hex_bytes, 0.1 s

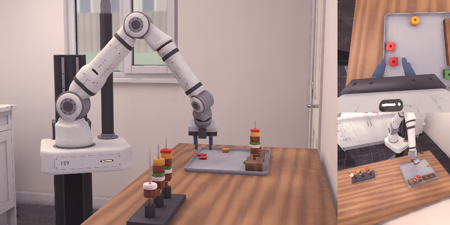R 139 375 1916, 6 87 49, 99 0 -13, 46. Base. Camera 432, 0 12 99, 100 0 0

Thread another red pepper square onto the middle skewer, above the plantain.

7D38018708008008009E6800800800
